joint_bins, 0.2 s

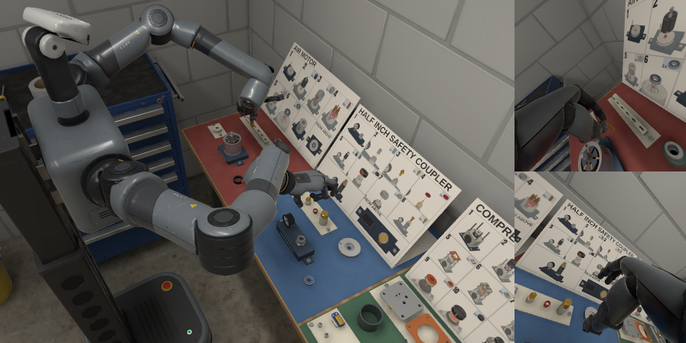R joints 84 94 -93 126 -146 57 -87, 555 -286 998, 33 -8 -94, 90 -26 34, 78, tips 17 -1 123, 28 94 125, 6 94 125, -13 40 67. L joints 105 38 -114 76 -94 87 -46, 603 153 963, 7 6 -100, -21 -97 -8, 0, tips 18 -43 122, 24 -57 122, 6 -44 75, -13 -40 67. Torso joints 671. Base. Camera 28 -845 1861, 36 60 -71, 86 -52 0

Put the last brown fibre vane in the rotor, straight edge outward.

128 128 128 128 128 128 128 207 128 128 128 128 128 128 128 128 128 128 128 128 120 118 133 102 155 160 161 0 128 128 128 128 128 128 128 128 128 128 128 128 128 128 128 128
